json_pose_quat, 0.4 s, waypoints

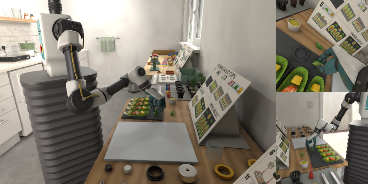R 368 -391 35, -2 3 -100, 74 -67 -4, 12, tips 15 33 124, 24 60 126, 7 59 126, -10 41 59, -22 41 53. Base. Camera -183 -1079 434, 51 80 -32, 84 -54 -2
{"arm": {"position": [0.368, -0.391, 0.035], "rotation": [0.018, -0.913, -0.406, 0.005], "gripper": 0.012, "thumb": [0.015, 0.033, 0.124], "index": [0.024, 0.060, 0.126], "middle": [0.007, 0.059, 0.126], "ring": [-0.010, 0.041, 0.059], "little": [-0.022, 0.041, 0.053]}, "base": [0.000, 0.000, 0.000]}

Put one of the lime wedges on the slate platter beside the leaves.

{"arm": {"position": [0.369, -0.392, 0.026], "rotation": [0.017, -0.914, -0.405, 0.004], "gripper": 0.000, "thumb": [0.016, 0.039, 0.123], "index": [0.023, 0.057, 0.124], "middle": [0.006, 0.055, 0.124], "little": [-0.021, 0.041, 0.053]}}
